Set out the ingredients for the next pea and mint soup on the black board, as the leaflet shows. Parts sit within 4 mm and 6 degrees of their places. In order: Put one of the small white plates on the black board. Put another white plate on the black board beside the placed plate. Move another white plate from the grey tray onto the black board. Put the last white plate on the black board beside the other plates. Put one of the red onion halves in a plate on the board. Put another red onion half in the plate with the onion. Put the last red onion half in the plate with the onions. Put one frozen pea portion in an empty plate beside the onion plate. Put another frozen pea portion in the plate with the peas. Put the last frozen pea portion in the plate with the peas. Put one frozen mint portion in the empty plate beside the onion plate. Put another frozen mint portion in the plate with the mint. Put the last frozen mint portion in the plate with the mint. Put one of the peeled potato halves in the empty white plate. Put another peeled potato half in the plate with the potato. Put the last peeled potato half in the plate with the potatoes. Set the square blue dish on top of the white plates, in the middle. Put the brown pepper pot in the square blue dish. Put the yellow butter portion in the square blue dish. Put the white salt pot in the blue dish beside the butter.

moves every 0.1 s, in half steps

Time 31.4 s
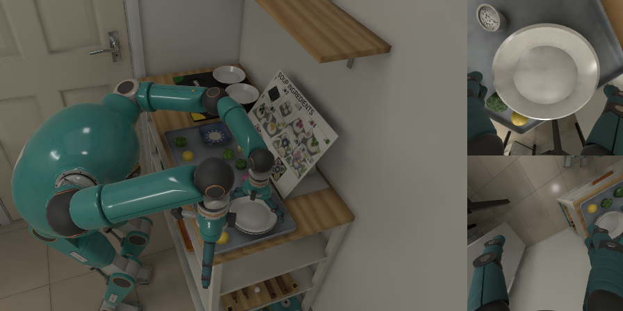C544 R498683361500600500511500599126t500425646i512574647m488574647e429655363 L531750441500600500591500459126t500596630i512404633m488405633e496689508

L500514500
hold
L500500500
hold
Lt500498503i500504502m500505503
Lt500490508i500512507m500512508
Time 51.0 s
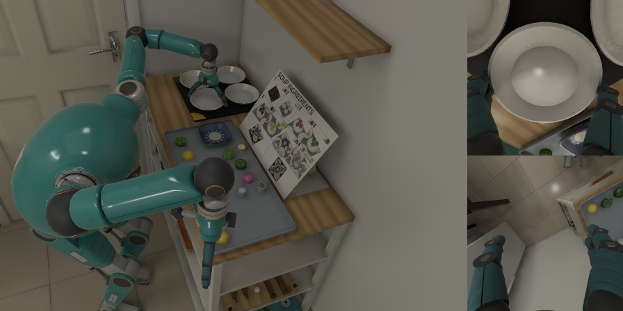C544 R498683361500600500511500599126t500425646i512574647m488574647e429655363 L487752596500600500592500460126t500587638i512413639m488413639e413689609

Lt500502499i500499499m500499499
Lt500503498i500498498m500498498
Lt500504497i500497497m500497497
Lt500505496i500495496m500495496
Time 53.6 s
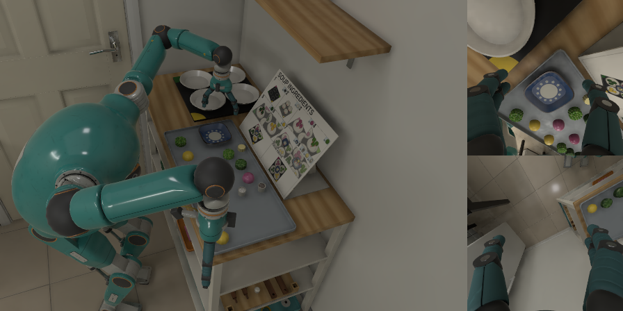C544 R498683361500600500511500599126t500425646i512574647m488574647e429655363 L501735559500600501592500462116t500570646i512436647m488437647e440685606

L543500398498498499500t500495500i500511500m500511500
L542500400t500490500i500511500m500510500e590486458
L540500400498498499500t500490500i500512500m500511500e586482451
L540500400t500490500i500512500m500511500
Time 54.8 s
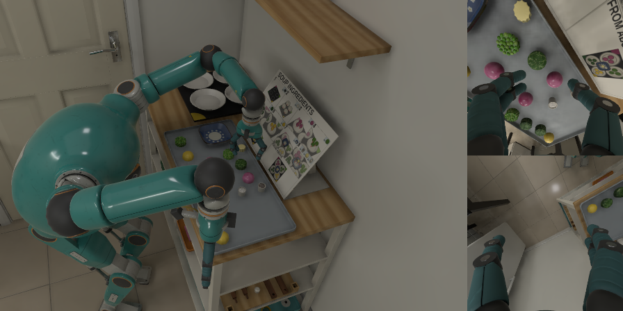C544 R498683361500600500511500599126t500425646i512574647m488574647e429655363 L526736494499600500594501465065t500545646i512463646m488463647e490680563

L529520427t500496500
L518530453t500495500
L509534480i500502500m500502500
L504522495i500499500m500499500
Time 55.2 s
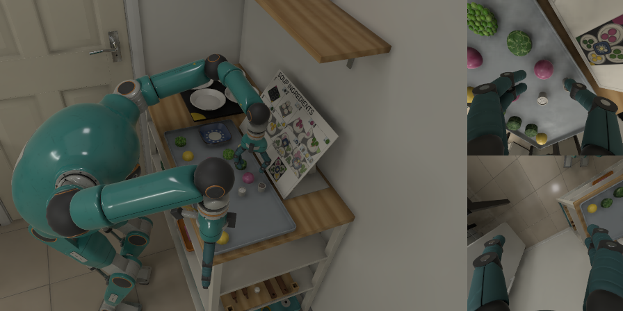C544 R498683361500600500511500599126t500425646i512574647m488574647e429655363 L529742486499600499594500465060t500540646i512463647m488463647e495683552

L501508498i500499500
Li500499500m500499500
hold
L499502502500498500500
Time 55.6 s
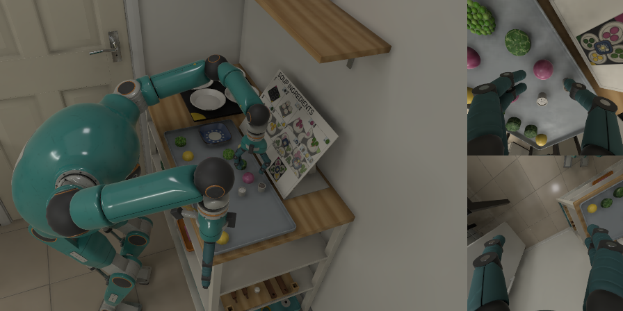C544 R498683361500600500511500599126t500425646i512574647m488574647e429655363 L529743485500600499594500465060t500540646i512462647m488462647e495684552

L497516503
L496534505
L497542503
L497542503
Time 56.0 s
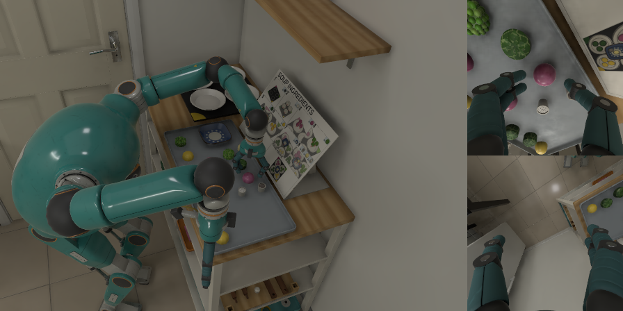C544 R498683361500600500511500599126t500425646i512574647m488574647e429655363 L529749486500600499594500466060t500540646i512462647m488462647e495686553

L497536501
L500528500
hold
L500504500
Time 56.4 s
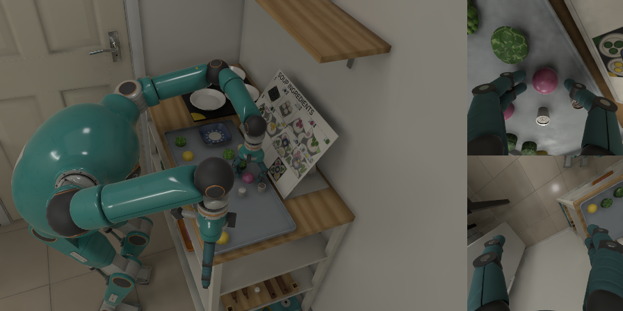C544 R498683361500600500511500599126t500425646i512574647m488574647e429655363 L529754486500600499594500466060t500540646i512462647m488462647e496689554

L500500500501498498500
hold
hold
Lt500496500i500504500m500504500
Lt500488500i500512500m500512500
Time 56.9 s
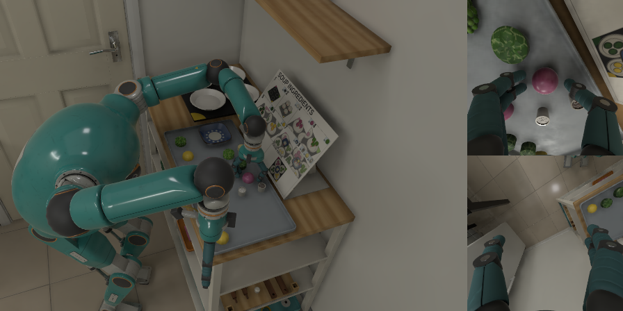C544 R498683361500600500511500599126t500425646i512574647m488574647e429655363 L529754486500600500594500467059t500539646i512463647m488463647e496689554

Lt500488500i500512500m500512500
Lt500488500i500512500m500512500
Lt500496499i500503499m500504499
Lt500494498i500505499m500506498
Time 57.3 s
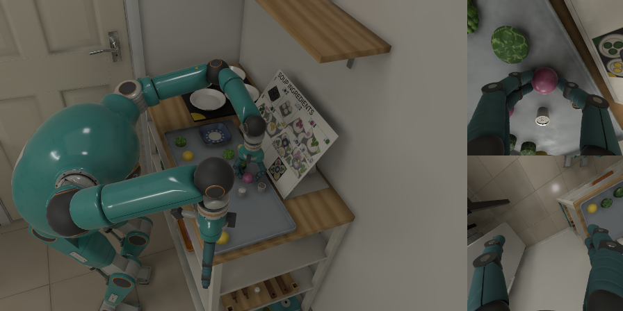C544 R498683361500600500511500599126t500425646i512574647m488574647e429655363 L529754486500600500594500467036t500527646i512474647m488473647e496689554

L500496500t500494498
L500472500500498500500t500493498i500505499m500506499
L499444502500494500500
L496424518500482500500i500504499e486460510
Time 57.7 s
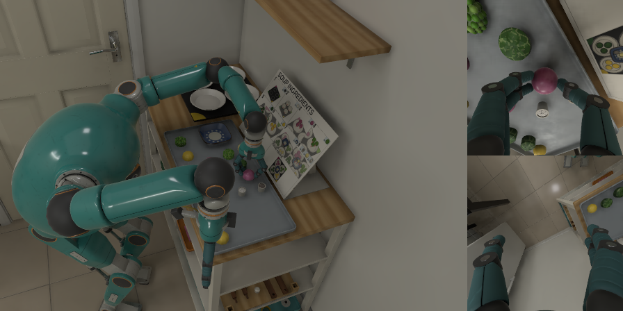C544 R498683361500600500511500599126t500425646i512574647m488574647e429655363 L529749486500600500595499469035t500527645i512475646m488474647e495687554

L491420539499472502500e475454530
L483438568500468500500
L478466592502466501500
L476486602502464501500
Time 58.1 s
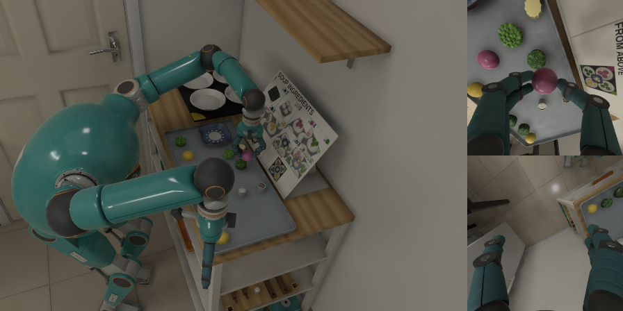C544 R498683361500600500511500599126t500425646i512574647m488574647e429655363 L525736500500600500600500491035t500527645i512475646m488474647e489679565

L475496606499464502500
L475500606499466502500
L475500606500466500500
L475500606502466501500
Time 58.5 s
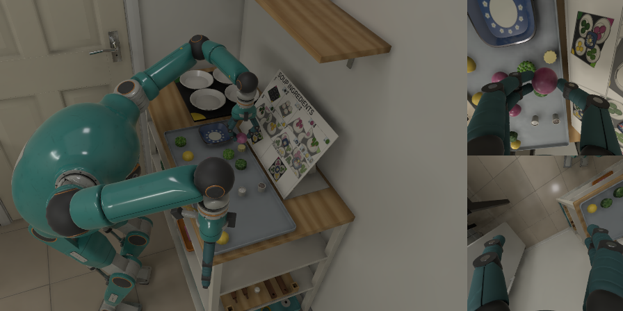C544 R498683361500600500511500599126t500425646i512574647m488574647e429655363 L520735522500600499599500517035t500527645i512475646m488474647e476680583

L475500606502466501500e430502563
L475500606500466500500
L475498606500464500500
L475500606501464503500
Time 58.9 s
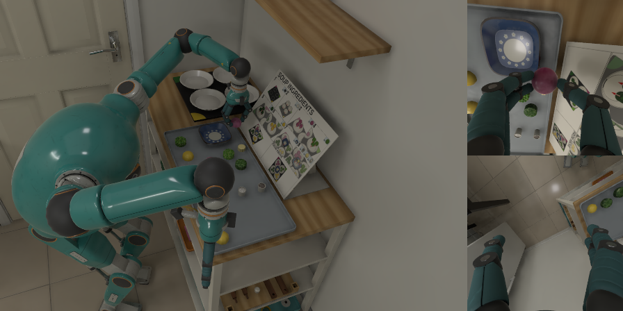C544 R498683361500600500511500599126t500425646i512574647m488574647e429655363 L516735542500600499592500538035t500527645i512475646m488474647e461682596

L477500606501466503500
L481500606500466500500
L483500608500466500500
L485500609502466501500
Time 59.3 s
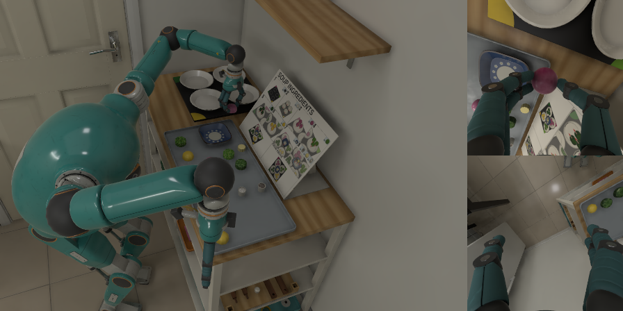C544 R498683361500600500511500599126t500425646i512574647m488574647e429655363 L512735565500600499579501561035t500527645i512475646m488474647e447685604

L485500607502466501500
L485498607502464501500
L487498607500464500500
L487500607500466500500
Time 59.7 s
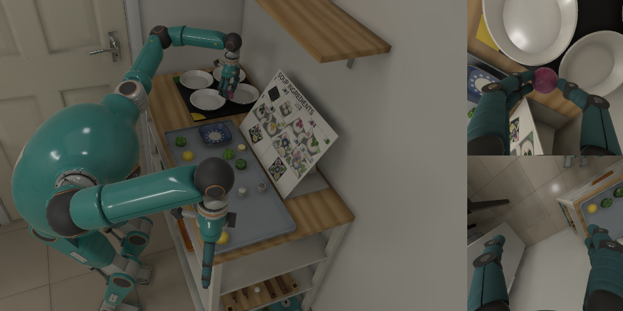C544 R498683361500600500511500599126t500425646i512574647m488574647e429655363 L509735591500600499558501581035t500527645i512475646m488474647e437686607

L487500607502466501500
L487500607502466501500e484508505
L488500606503466499500
L488500606503466499500
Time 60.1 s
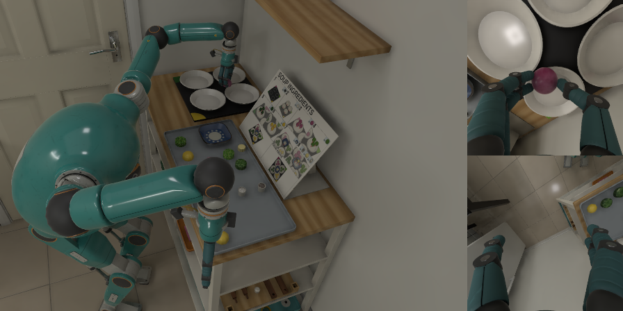C544 R498683361500600500511500599126t500425646i512574647m488574647e429655363 L507735614500600499536501593035t500527645i512475646m488474647e433687608

L485502607502464501500
L486502605500466500500
L488504604500466500500
L490510592502470501500
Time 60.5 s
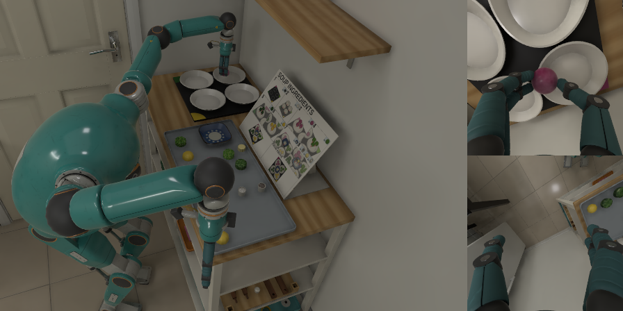C544 R498683361500600500511500599126t500425646i512574647m488574647e429655363 L504736634500600499514501599035t500527645i512475646m488474647e436687607

L491518577502474501500
L494528549503480499500
L496534524503484499500
L499522508
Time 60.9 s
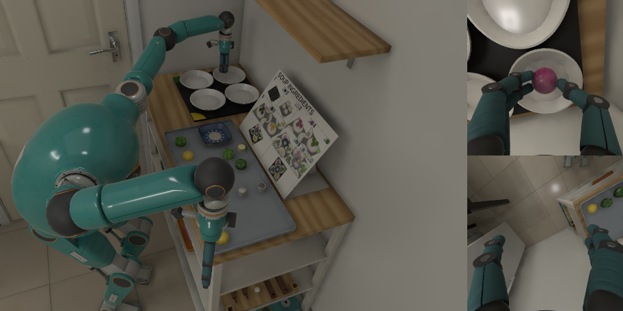C544 R498683361500600500511500599126t500425646i512574647m488574647e429655363 L503741648500600499495501600035t500527645i512475646m488474647e441688607

hold
L503500499500500500500
hold
hold
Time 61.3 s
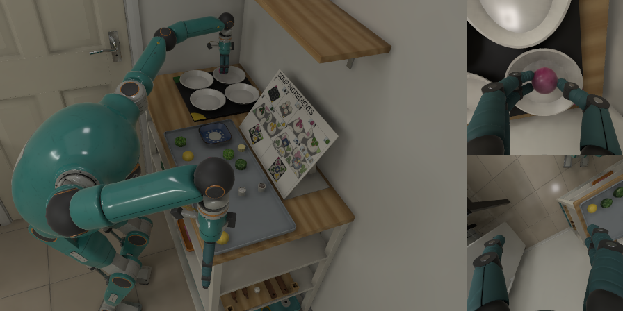C544 R498683361500600500511500599126t500425646i512574647m488574647e429655363 L503742648500600499493501600035t500527645i512475646m488474647e442688606

L499518497
L499536496
L499540497
L500532500
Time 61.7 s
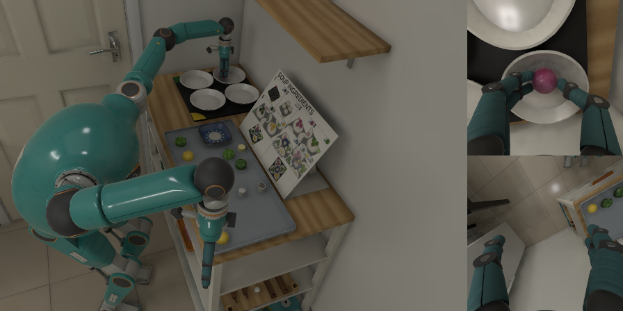C544 R498683361500600500511500599126t500425646i512574647m488574647e429655363 L503747648500600499493500600035t500527645i512475646m488474647e441688607

L500516500
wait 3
L500502500t500497499i500502499m500503499
Lt500501500i500501500m500501500
Lt500502500i500498500m500498500
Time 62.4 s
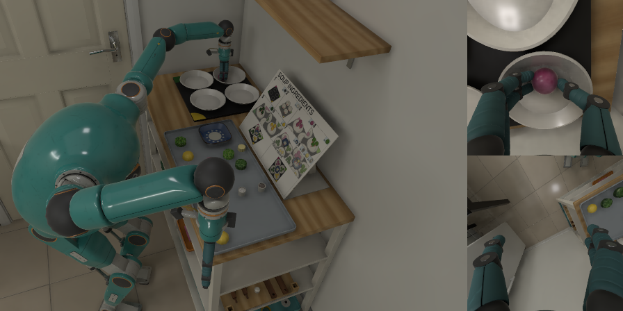C544 R498683361500600500511500599126t500425646i512574647m488574647e429655363 L503750648500600499493501600036t500528645i512475646m488474647e441688607

Lt500503500i500497500m500497500
Lt500503500i500495500m500496500
Lt500503500m500496500
Li500496500
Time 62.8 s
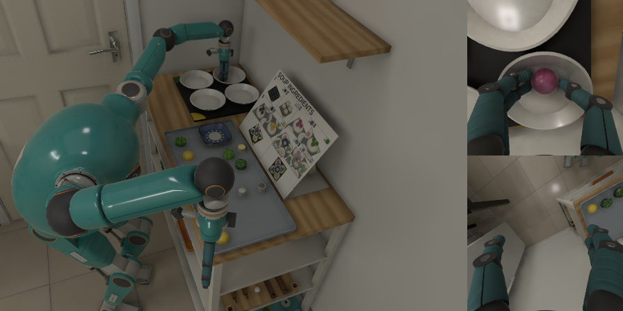C544 R498683361500600500511500599126t500425646i512574647m488574647e429655363 L503750648500600499493501600044t500531645i512471646m488470647e441688607

Lm500498500
L500484500
L501458498500502500500t500501500
L502440482500506500500
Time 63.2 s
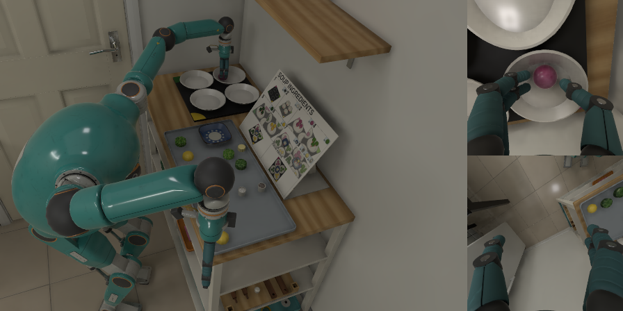C544 R498683361500600500511500599126t500425646i512574647m488574647e429655363 L503745647500600499495501600046t500532645i512469646m488469647e440688607

L502438450500510500500
L503450421500514500500
L505472403500516500500e461504508
L506490394499518502500
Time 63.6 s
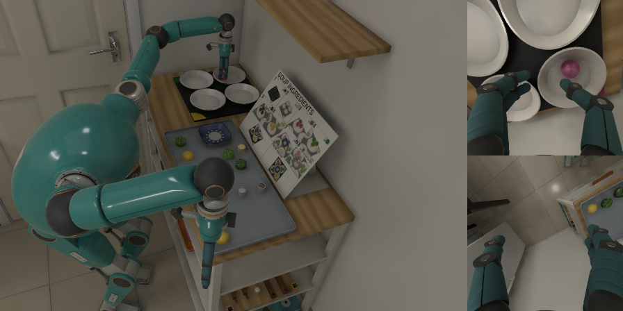C544 R498683361500600500511500599126t500425646i512574647m488574647e429655363 L504736630500600500505500600047t500532645i512469646m488469647e433687608

L507498391497518501500
L505500390497516501500
L505500390498516499500
L505500390498518499500
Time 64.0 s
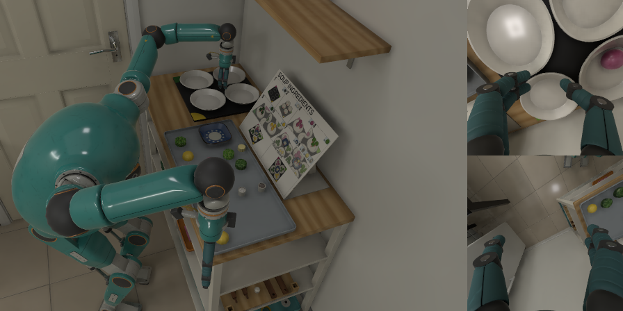C544 R498683361500600500511500599126t500425646i512574647m488574647e429655363 L504736606500600500518500598047t500532645i512469646m488469647e430687609

L505500390498518499500
L505500390498516499500
L505502390497516501500
L505500390499516502500
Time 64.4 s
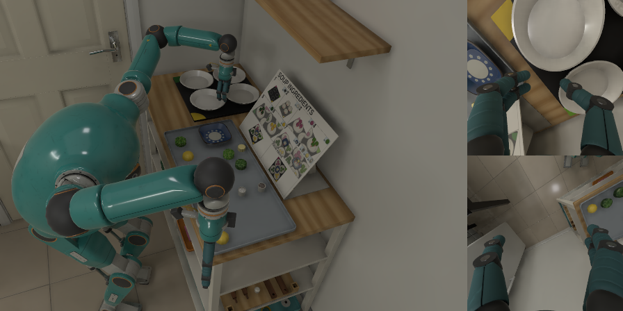C544 R498683361500600500511500599126t500425646i512574647m488574647e429655363 L505736583500600500530500595047t500532645i512469646m488469647e434686608

L507500391500518500500
L505500392498518499500
L505500390498516499500
L505500390498516499500
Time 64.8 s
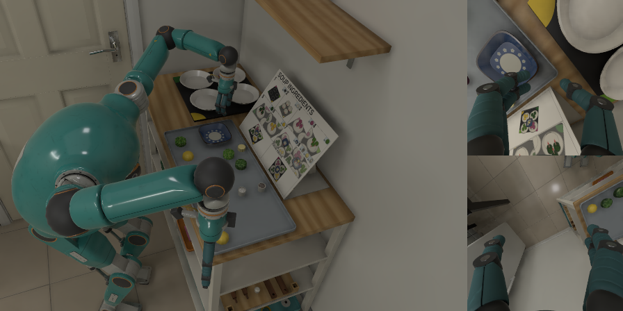C544 R498683361500600500511500599126t500425646i512574647m488574647e429655363 L505736559500600500542500591047t500532645i512469646m488469647e444685605

L505500390497518501500e567484470
L505500390499518502500
L507498391500516500500
L505502390498516499500
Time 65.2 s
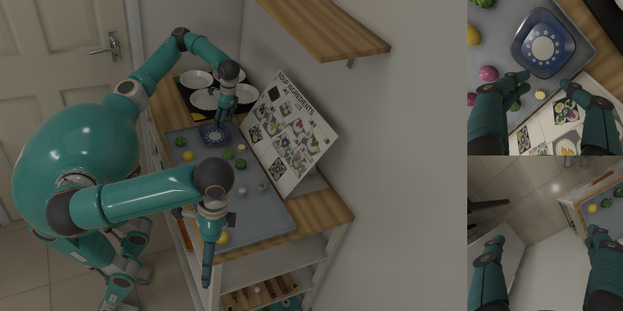C544 R498683361500600500511500599126t500425646i512574647m488574647e429654363 L506736539500600500551500586047t500532645i512469646m488469647e460682597

L505500390498518499500e571484446
L505500392498518499500e570482437
L505500392500516500500e570484429
L503500389500516500500e568486422
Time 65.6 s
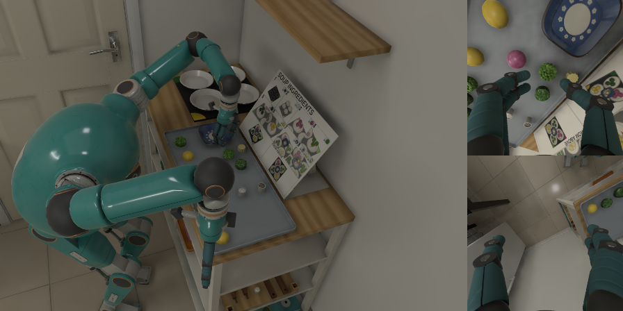C544 R498683361500600500511500599126t500425646i512574647m488574647e429655363 L507736513500600501563500578047t500532645i512469646m488469647e475678583

L505500390498516499500e562486417
L505500390498516499500e556490413
L505500390498516499500
L503500389498518499500
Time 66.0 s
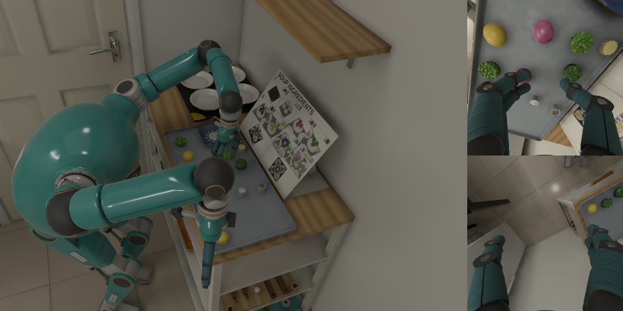C544 R498683361500600500511500599126t500425646i512574647m488574647e429654363 L507736489500600500572500569047t500532645i512469646m488469647e488676564

L503500391500518500500
L505500392500518500500
L505500392498516499500
L505500392498516499500
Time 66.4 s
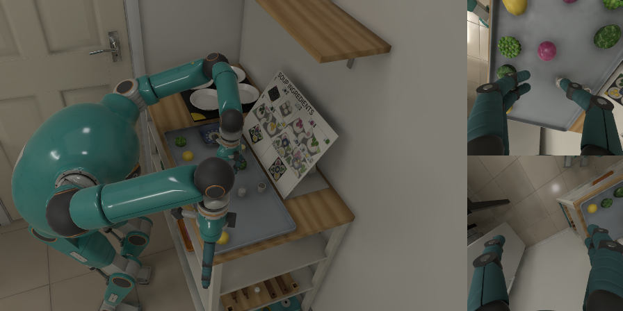C544 R498683361500600500511500599126t500425646i512574647m488574647e429654363 L508736466499600500580500560047t500532645i512469646m488469647e495677542

L505500390498516499500
L505500392498518499500
L504500394501518498500
L503500398501516498500
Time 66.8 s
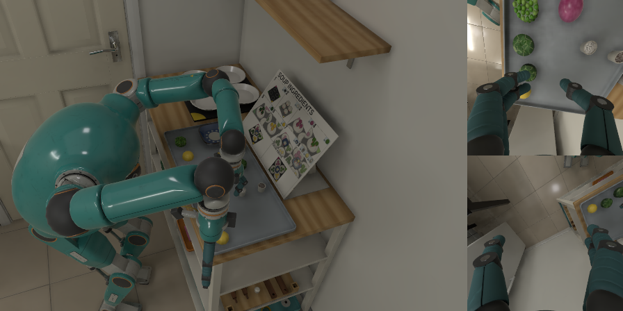C544 R498683361500600500511500599126t500425646i512574647m488574647e429654363 L509736442500600501587500549047t500532645i512469646m488469647e496679518

L503500408498514499500
L502500425498510499500
L502500444498508499500
L501500465499506497500
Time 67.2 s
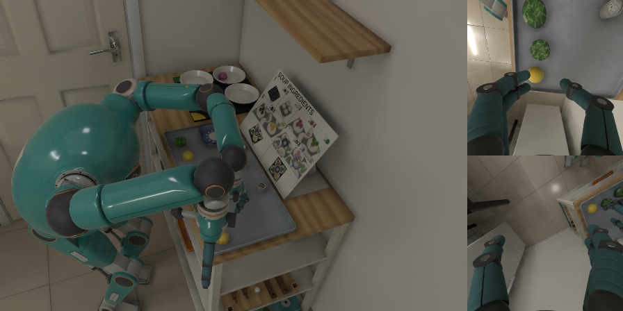C544 R498683361500600500511500599126t500425646i512574647m488574647e429654363 L509736427499600500591500542047t500532645i512469646m488469647e492681501

L501500484
L501500496500500500500
hold
hold
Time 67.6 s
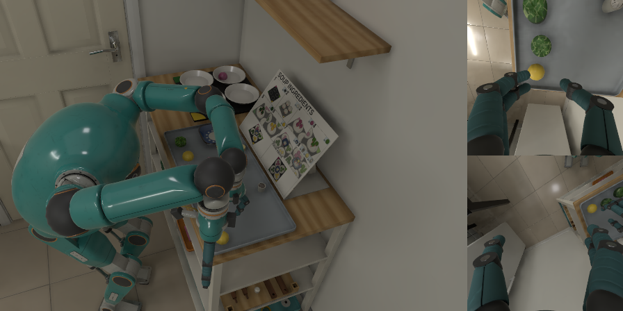C544 R498683361500600500511500599126t500425646i512574647m488574647e429654363 L509736426500600500591500541047t500532645i512469646m488469647e491681498

B499502501
B497507505
B494514511
B490521517
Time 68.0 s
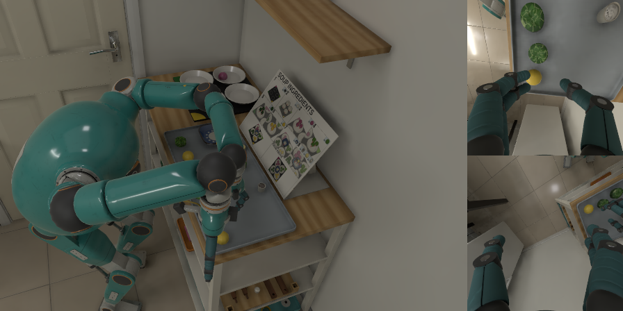C544 R499683367500600500509500600126t500425646i512574647m488574647e430655366 L509736433500600500590500543047t500532645i512469646m488469647e489681503

B487527522
B485531525
B485533526
B485533526
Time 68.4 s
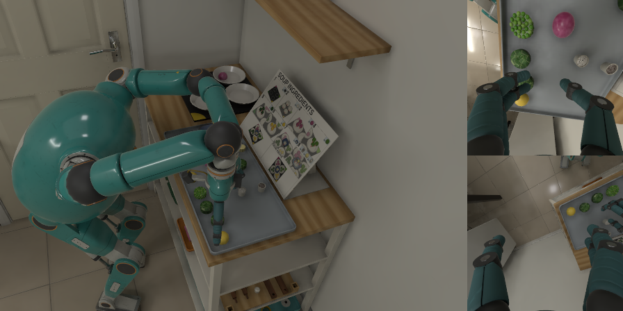C544 R501683390500600500501500600126t500425646i512574647m488574647e433655382 L506736456500600500587500550047t500532645i512469646m488469647e482681523

B485531525
B487528522
B489523518
L501502498 B492516513
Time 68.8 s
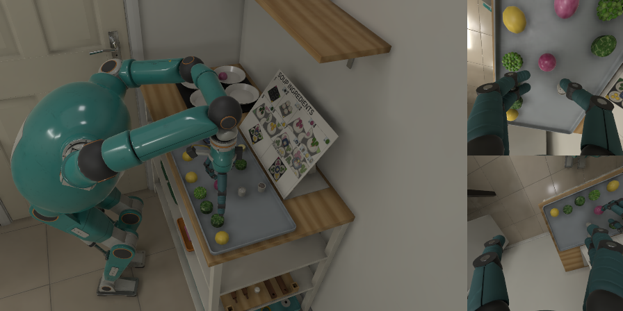C544 R502683409500600499495501600126t500425646i512574647m488574647e434654398 L503736475500600500583500555047t500532645i512469646m488469647e474681542

B496509508
hold
hold
hold
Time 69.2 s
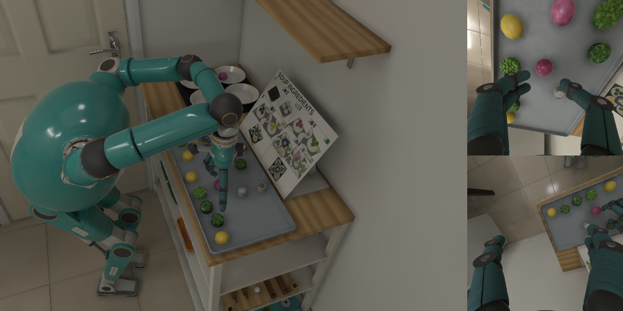C544 R502683411500600500494500600126t500425646i512574647m488574647e434654401 L503736477500600500583500556047t500532645i512469646m488469647e473682545

hold
hold
hold
hold
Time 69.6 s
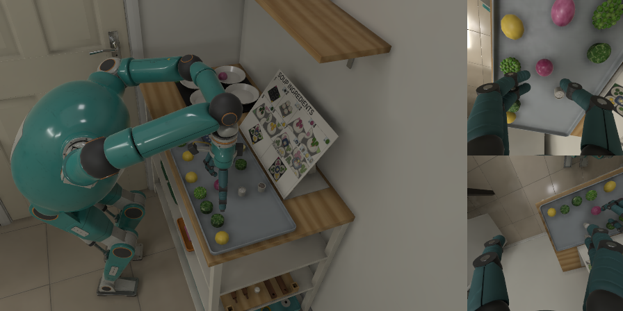C544 R502683411500600500494500600126t500425646i512574647m488574647e434655401 L503736477500600500583500556047t500532645i512469646m488469647e473682545

L501526498t500504501i500496501m500496500
L499554497t500507501i500493501m500493500
L499570497t500506500i500494500
L501570498
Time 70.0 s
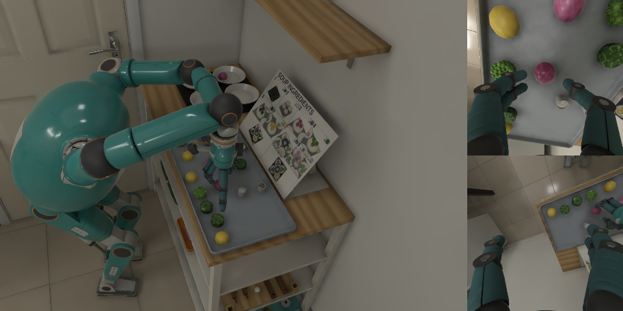C544 R502683411500600500494500600126t500425646i512574647m488574647e434655401 L503745477500600500583500556057t500538646i512464647m488463647e474686546

L501558498
L500542500
L500522500
hold
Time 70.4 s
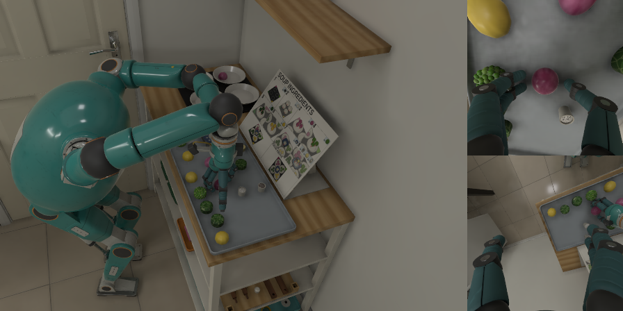C544 R502683411500600500494500600126t500425646i512574647m488574647e434655401 L503755476500600500583500556060t500539645i512462647m488462647e475691546

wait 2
Lt500492500i500508500m500509500
Lt500488500i500512500m500512500
Lt500488500i500512500m500512500
Lt500499500i500501500m500502500
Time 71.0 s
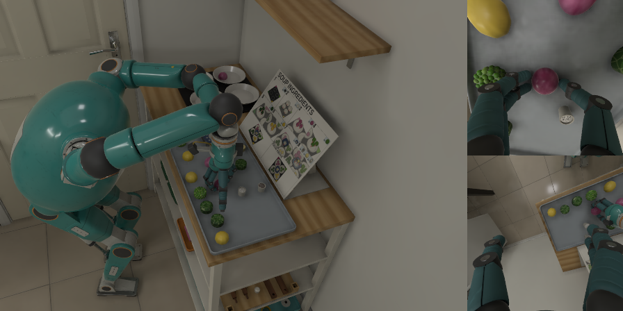C544 R502683411500600500494500600126t500425646i512574647m488574647e434655401 L503755476500600500583500556040t500529645i512472647m488472647e475691546

Lt500495499i500504499m500504499
Lt500493499i500505499m500505499
L500486500t500492499i500506499m500506499
L500460500i500505499m500506499
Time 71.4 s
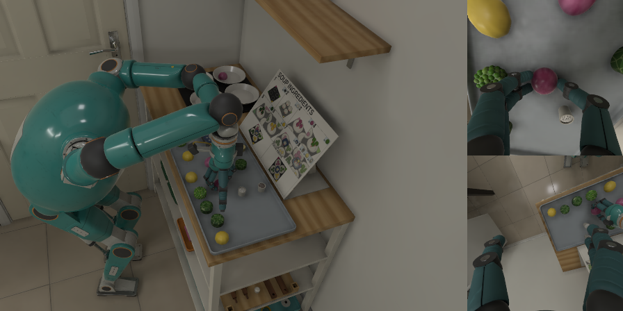C544 R502683411500600500494500600126t500425646i512574647m488574647e434655401 L503754477500600500583500556036t500527645i512474646m488474647e475691546

L501432511i500505499
L501418528t500494498m500506499
L503426554i500505499
L504450582500498500500
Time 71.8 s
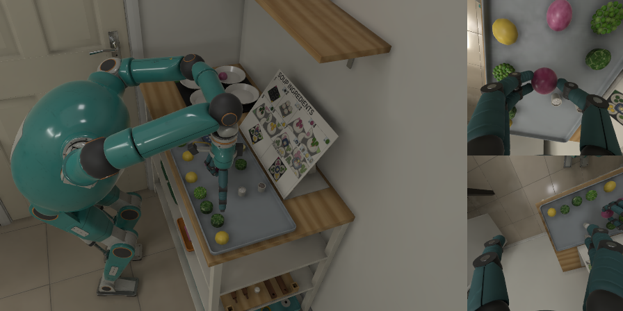C544 R502683411500600500494500600126t500425646i512574647m488574647e434654401 L503738482500600500583500556035t500526645i512474646m488474647e474682551

L505476603
L507492610
L507500610
L507500610
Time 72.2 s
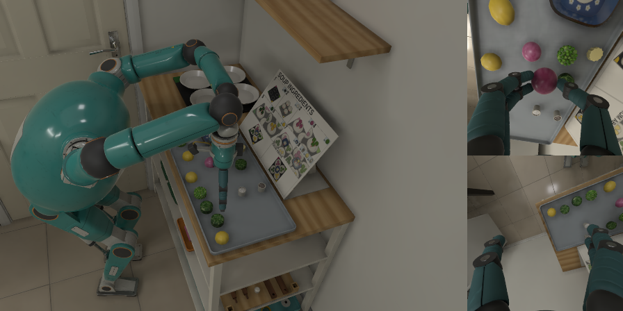C544 R502683411500600500494500600126t500425646i512574647m488574647e434655401 L504735502500600500582500557035t500526645i512475646m488474647e474680573

L507500610502498501500
L506500608
L506500608500498500500
L507500610e466500582
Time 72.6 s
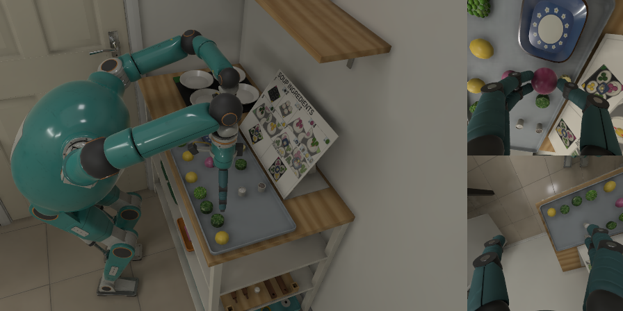C544 R502683411500600500494500600126t500425646i512574647m488574647e434655401 L506735525500600500582500558035t500526645i512475646m488474647e469681594

L507500610e461500578
L505500609502498501500e459502573
L505500609
L507500610
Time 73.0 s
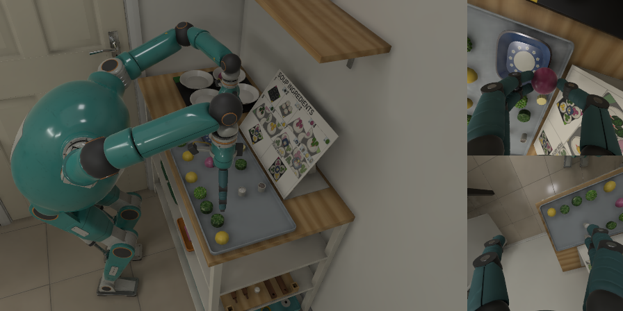C544 R502683411500600500494500600126t500425646i512574647m488574647e434654401 L508735552500600500581500559035t500526645i512475646m488474647e461681610

L507500610
L507500610500498500500
L505500609
L505500609502498501500
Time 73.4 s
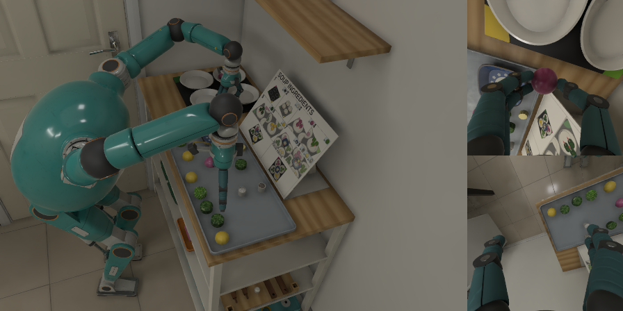C544 R502683411500600500494500600126t500425646i512574647m488574647e434654401 L510735572500600499581500559035t500526645i512475646m488474647e451684622

L505498609e459498533
L505500609
L505500609500498500500
L505500609
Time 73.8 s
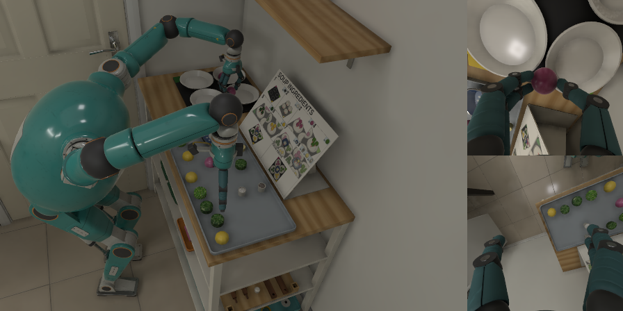C544 R502683411500600500494500600126t500425646i512574647m488574647e434655401 L511735596500600500580500560035t500526645i512475646m488474647e443685629

L507500610
L507500610
L506502608502498501500
L504502607
